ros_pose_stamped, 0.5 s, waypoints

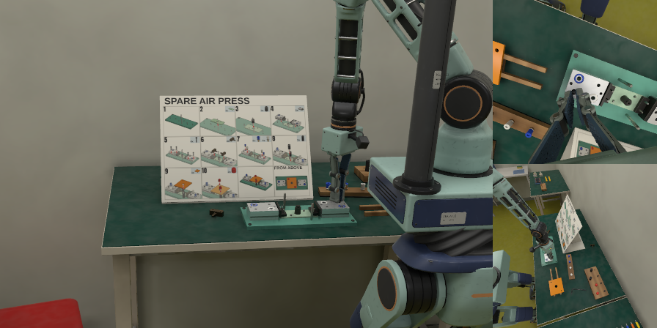R 330 155 57, 1 0 -100, -58 82 0, 8. Base. Camera -1107 630 649, 93 -15 -33, -15 -99 3
pose: {position: {x: 0.3304, y: 0.1549, z: 0.0570}, orientation: {x: -0.303, y: 0.953, z: -0.002, w: 0.003}}
gripper: {position: 0.0075}
base: {forward: 0.0000, left: 0.0000, turn_left: 0.000}

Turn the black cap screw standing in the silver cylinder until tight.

pose: {position: {x: 0.3301, y: 0.1559, z: 0.0570}, orientation: {x: -0.316, y: 0.949, z: -0.002, w: 0.003}}
gripper: {position: 0.0000}
base: {forward: 0.0000, left: -0.0001, turn_left: 0.000}
